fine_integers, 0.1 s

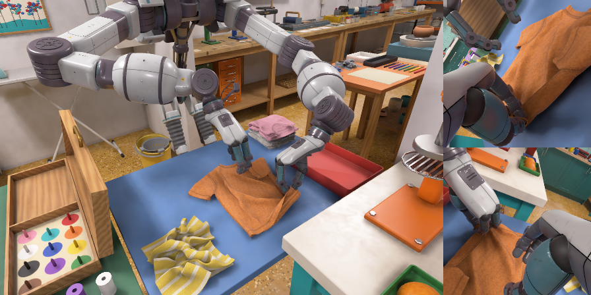R 737 -206 114, 3 15 -99, 98 -20 0, 45, tips 21 25 153, 30 91 155, 6 91 155. L 869 -105 40, 24 -13 -96, 37 93 -4, 0, tips 22 -53 151, 31 -67 153, 6 -66 153. Base. Camera 1302 -621 585, -73 46 -51, 55 83 -5
73653,-20616,11350,-23529,-19268,-1810,4538,2132,2528,15291,2987,9109,15456,552,9105,15463,86889,-10482,4035,5299,28262,-1250,0,2235,-5319,15076,3072,-6747,15309,582,-6551,15310,0,0,0

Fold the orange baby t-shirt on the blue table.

73057,-19853,11349,-23525,-19547,-1845,4518,2151,2534,15293,2982,9074,15452,555,9112,15459,86891,-10475,4039,5292,28263,-1252,0,2531,-8024,13775,2871,-4850,14422,643,-5712,14830,-9,1,0
